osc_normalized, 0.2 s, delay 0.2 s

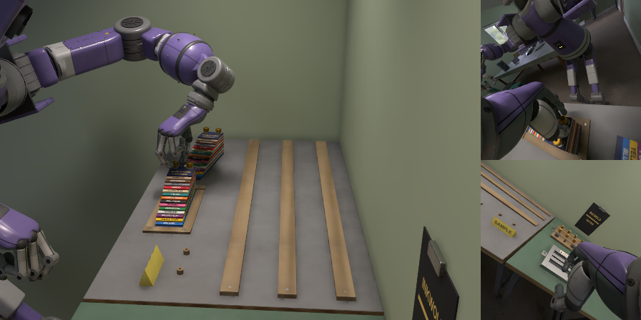R 349 -432 123, 0 0 -100, 100 0 0, 16, tips 17 25 107, 17 69 108, 6 44 74, -10 40 66. L 455 166 81, -1 0 -100, 77 64 -1, 20, tips 15 -30 124, 24 -64 126, 7 -64 125, -10 -42 62. Base. Camera 706 -1086 558, -7 93 -35, 100 8 0

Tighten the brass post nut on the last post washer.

[0.000, 0.000, 0.000, 0.000, 0.000, 0.000, 0.66, 0.000, 0.000, 0.000, 0.000, 0.000, 0.000, 0.000, 0.000, 0.000, 0.000, 0.000, 0.000, -0.003, 0.005, -0.001, 0.002, -0.008, 0.624, 0.59, 0.000, 0.000, 0.000, 0.000, 0.000, 0.000, 0.000, 0.000, 0.000, 0.000, 0.006, 0.006, 0.000, 0.000, 0.000]
